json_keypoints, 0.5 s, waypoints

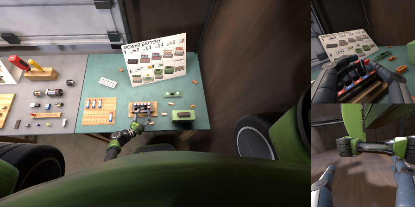R -2 -227 1275, -13 -2 99, -99 3 -13, 126, tips 0 -75 146, 12 74 147, -12 74 147. L 378 23 947, 84 -53 11, -45 -80 -39, 25, tips 0 22 146, 12 -20 147, -12 -21 147. Base. Head -7 68. Camera 85 -7 1794, 37 -4 -93, -12 -99 0
{"right": {"points": [14.0, -224.6, 1156.2, 70.5, -228.8, 1284.7, -74.2, -225.1, 1265.5], "thumb": [0.0, -74.9, 145.6], "index": [11.5, 73.7, 146.7], "middle": [-11.5, 73.7, 146.7]}, "left": {"points": [276.6, 86.5, 934.6, 367.7, 5.3, 938.5, 388.1, 41.6, 956.1], "thumb": [0.0, 21.8, 145.6], "index": [11.5, -20.1, 146.7], "middle": [-11.5, -20.9, 147.0]}, "base": [0.0, 0.0, 0.000], "head": [-0.120, 1.191]}

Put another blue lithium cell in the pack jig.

{"right": {"points": [14.3, -224.7, 1156.1, 71.0, -228.9, 1284.6, -73.8, -225.2, 1265.5], "thumb": [0.0, -74.8, 145.6], "index": [11.5, 73.6, 146.8], "middle": [-11.5, 73.6, 146.8]}, "left": {"points": [326.2, 193.8, 950.5, 385.5, 89.5, 928.0, 404.0, 101.2, 967.0], "index": [11.5, -19.9, 147.0], "middle": [-11.5, -21.0, 147.0]}, "base": [0.0, 0.1, 0.000], "head": [-0.121, 1.189]}
